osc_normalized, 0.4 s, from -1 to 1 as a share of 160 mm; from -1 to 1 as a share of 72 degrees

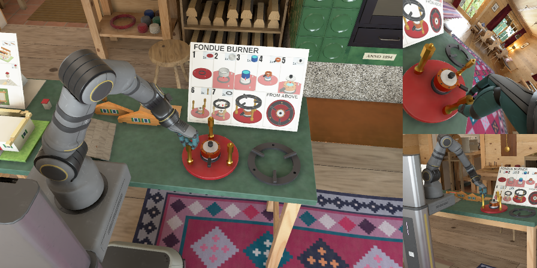R 285 -259 108, 0 0 -100, -27 -96 0, 9, tips 14 24 105, 13 55 105, 5 36 62. Base. Camera -402 -422 936, 66 12 -74, 14 -99 -3

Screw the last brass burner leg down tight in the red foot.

[-0.001, -0.001, 0.001, 0.004, -0.001, -0.644, 1.00, 0.000, -0.008, 0.007, -0.003, 0.013, 0.000, 0.000, 0.001, -0.026, 0.000, 0.000, 0.000]
